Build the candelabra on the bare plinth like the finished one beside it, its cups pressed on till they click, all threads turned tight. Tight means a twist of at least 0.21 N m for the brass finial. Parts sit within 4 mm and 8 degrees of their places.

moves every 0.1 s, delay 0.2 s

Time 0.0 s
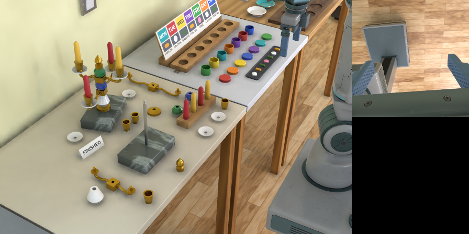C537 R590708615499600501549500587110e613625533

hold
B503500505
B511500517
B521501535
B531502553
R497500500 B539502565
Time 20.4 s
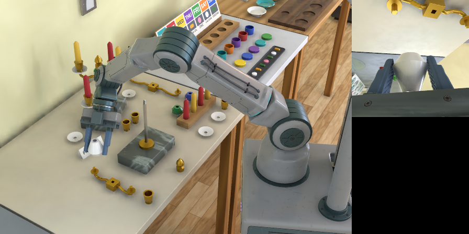C537 R441754548478576439594501467048e503659533

R533464526500514499500e533468500
R534467528500514500500e534470502
R536470529500514500500
R536473529501514500500
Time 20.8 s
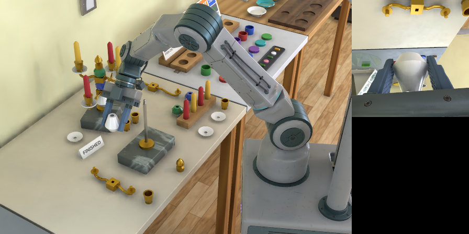C537 R453741558467576444587501451048e517646534

R534477527501512500500
R527482521500508500500
R518488514
R508494507500501499500
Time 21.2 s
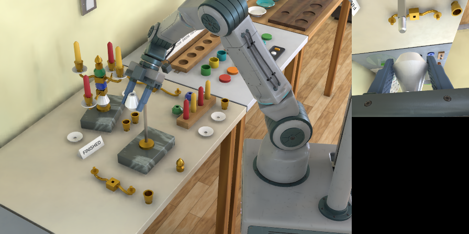C537 R467731569458576451578502437048e530637536

hold
R500500500500500500500
hold
R500500500
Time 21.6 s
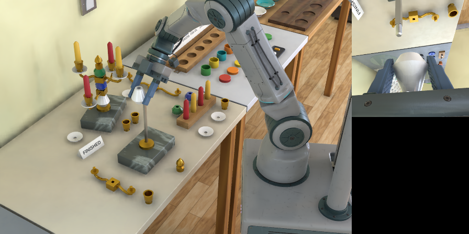C537 R469730571458576451577502436048e532636536

R500500501
R503501507
R506502514
R507504519
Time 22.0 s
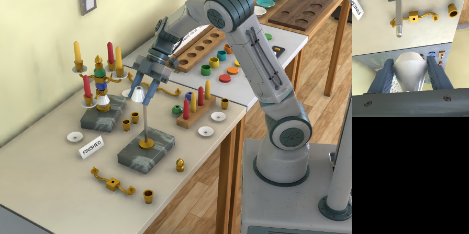C537 R470730572458576451577502436048e531636537

R507505519
R505508512
R502510504
R500514500
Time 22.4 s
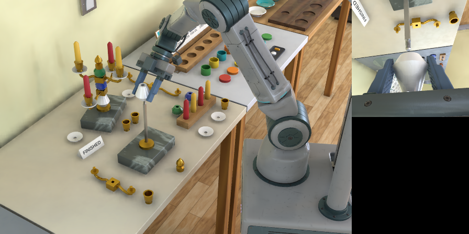C537 R472733579458576451577501436048e528638541

R500517499e488508502
R500524500e484511503
R500530500e481514506
R500539500e477519510
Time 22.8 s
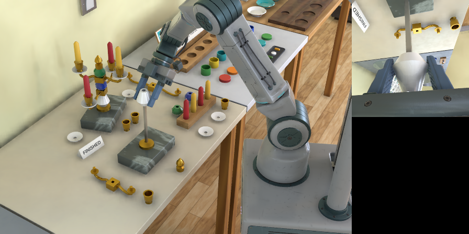C537 R472739578458576451577502436048e523642542

R500546500e474523513
R500551500e472527515
R500551500e473529515
R501547500e475529514
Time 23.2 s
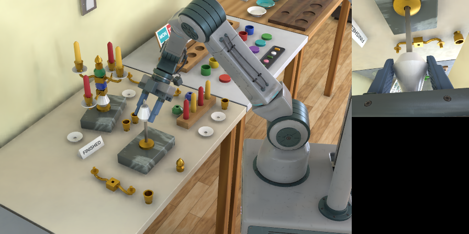C537 R472757578458576451577501436048e513651547

R501541500e479527513
R500528500500500501500e486519509
R500517500
hold
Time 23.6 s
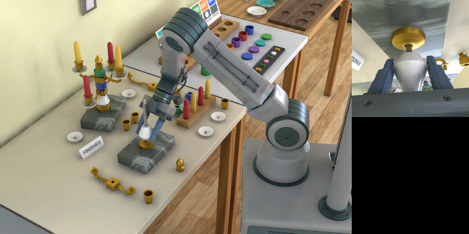C537 R472774578458576451577501436048e504661552

hold
R500500500
hold
R500500500500500500516
hold
